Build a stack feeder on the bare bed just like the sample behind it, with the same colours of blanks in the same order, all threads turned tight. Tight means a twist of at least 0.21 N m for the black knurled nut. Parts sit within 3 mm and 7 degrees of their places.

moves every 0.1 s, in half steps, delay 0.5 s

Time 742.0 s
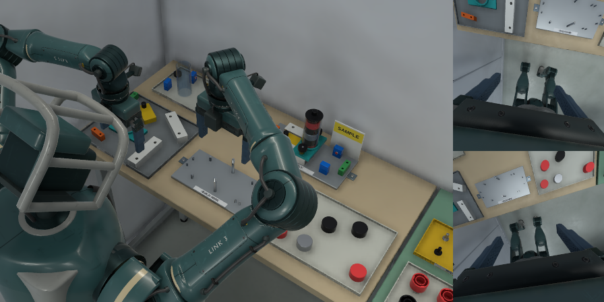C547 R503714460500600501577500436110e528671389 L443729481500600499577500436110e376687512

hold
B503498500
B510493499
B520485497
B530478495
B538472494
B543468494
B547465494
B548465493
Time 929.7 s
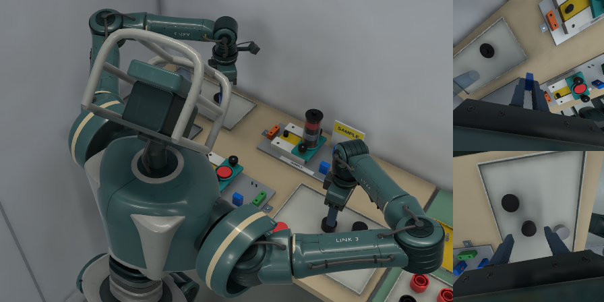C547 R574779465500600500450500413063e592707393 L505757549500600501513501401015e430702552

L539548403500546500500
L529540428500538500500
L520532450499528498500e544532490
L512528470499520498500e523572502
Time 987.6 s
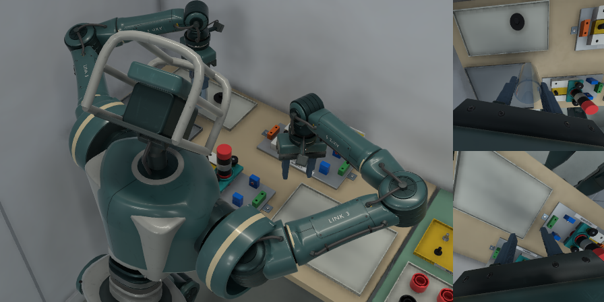C547 R548758479500600501401500489049e587700414 L487746550500600501552501415047e416709551

L535482398497540499500
L529492419497538499500
L522502440498532501500
L512512465498520501500
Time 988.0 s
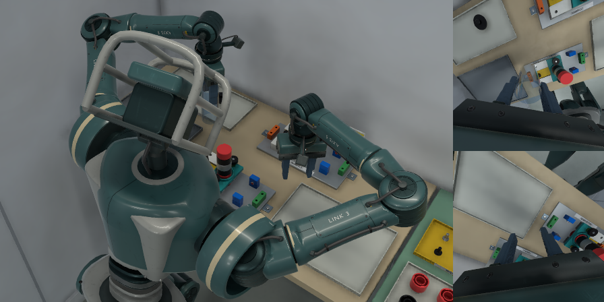C547 R548758479500600500401500489049e587700414 L495739528500600501528501404047e426704552

L506516484
R500500500 L500514496
L500508500
hold
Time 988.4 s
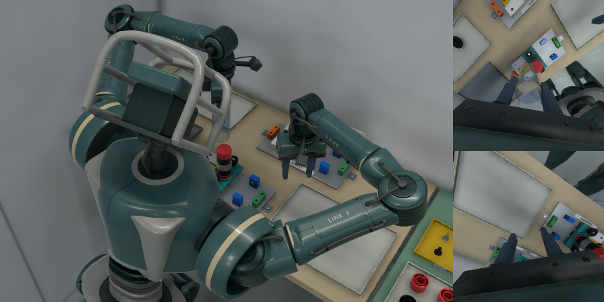C547 R548758479500600501401500489049e587699414 L501735507500600501499501400047e442697550

hold
L500500500
hold
hold
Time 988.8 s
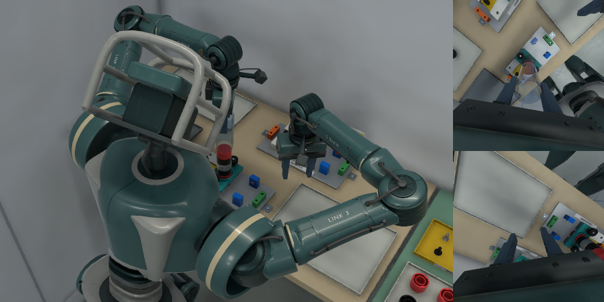C547 R548758479500600501401500489049e587699414 L503738502499600500490500401047e447698550

hold
L500500500
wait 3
L497502499
L497504499499502498500
L499506498
L500508500
L500512500
L500512500
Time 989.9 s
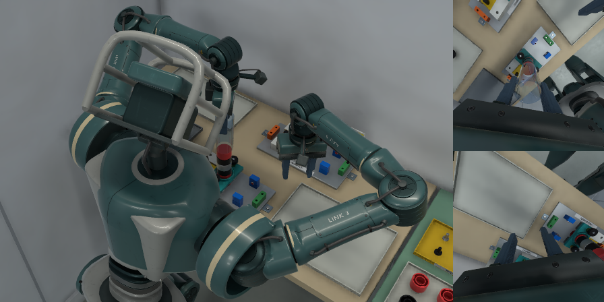C547 R548758479500600501401500489049e587699414 L503738502500600500490500401047e447698550

L500512500
L500512500
L500512500
L500510500
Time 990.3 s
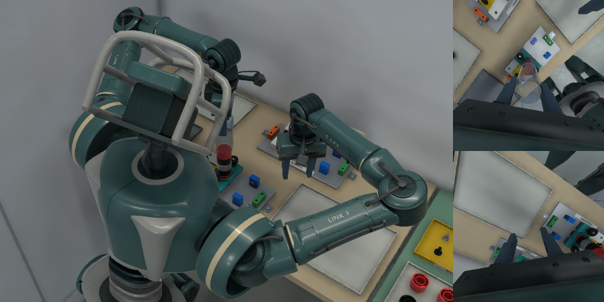C547 R548758479500600501401500489049e587699414 L503740502500600499489499401047e446699550

L500510500
L500512500
L498512501
L498512501
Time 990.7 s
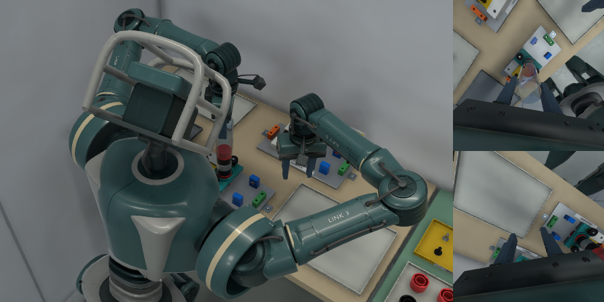C547 R548758479500600501401500489049e587699414 L503742502500600499489499401047e446700550

L500510500e499496498
L500510500
L500510500
L500512500
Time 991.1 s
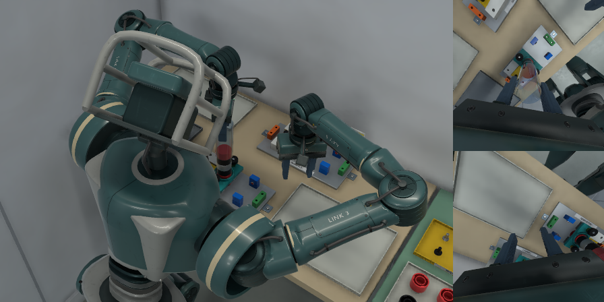C547 R548758479500600501401500489049e587699414 L503745502500600499489499401047e446702551

L500512500
L500512500
L500512500
L500512500
